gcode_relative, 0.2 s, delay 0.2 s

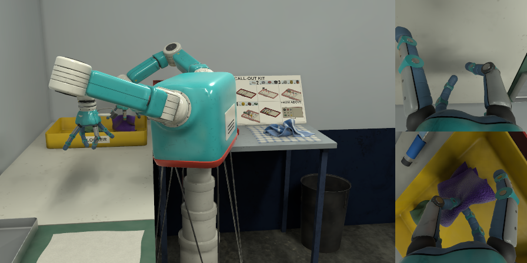R 519 -429 92, 21 -38 -90, -43 79 -43, 4, tips 0 -11 120, 76 0 122, 0 7 119, -85 0 118. L 325 256 160, 0 0 -100, -90 43 0, 25, tips 0 19 123, 95 0 110, 0 -19 123, -96 0 109. Base. Camera -384 1455 573, 25 -93 -26, -97 -26 0

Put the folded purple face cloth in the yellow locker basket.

T1 G91 G1 X2.4 Y-5.2 Z15.7 A3.1 B1.6 C-1.1 S0.0
T2 G91 G1 X0.0 Y0.0 Z0.0 A0.0 B0.0 C0.0 S24.8
